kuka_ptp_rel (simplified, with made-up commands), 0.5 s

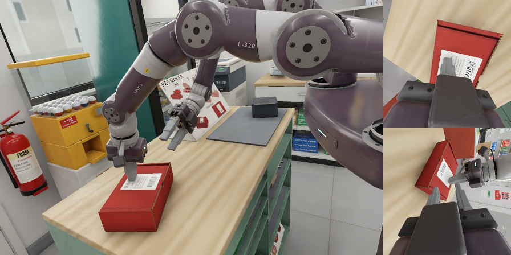R joints 7 42 30 87 -83 -57 -66, 543 -62 135, 39 79 -48, 21 43 88, 40. L joints -12 73 -11 65 13 40 -83, 634 38 81, 18 -19 -97, -98 -10 -17, 0. Torso joints 786. Base. Camera 304 557 432, 23 -90 -37, -97 -19 -14

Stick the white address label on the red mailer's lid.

R: PTP_REL {A1 0.04, A2 -0.29, A3 0.15, A4 0.31, A5 0.12, A6 -0.06, A7 -0.28}
L: PTP_REL {A1 -0.31, A2 -3.57, A3 1.01, A4 4.60, A5 0.47, A6 -2.11, A7 -0.38}
